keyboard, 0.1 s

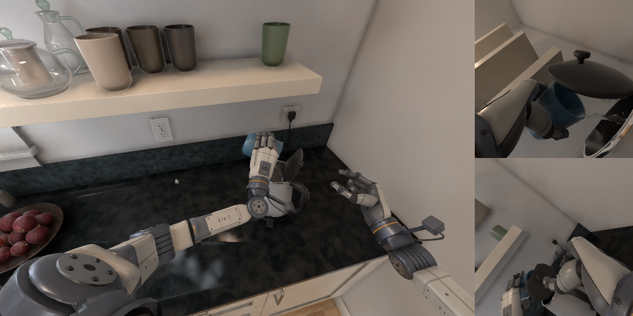R 288 398 366, -76 -8 64, 65 -3 76, 26, tips 15 18 124, 15 75 125, 6 44 74, -10 40 66, -22 39 59. L 93 414 517, -3 27 96, -34 90 -27, 84, tips 16 1 124, 21 -102 125, 4 -95 126, -13 -96 122, -27 -95 107. Camera 707, 0 66 75, 100 0 0

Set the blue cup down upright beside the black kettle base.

L> x15
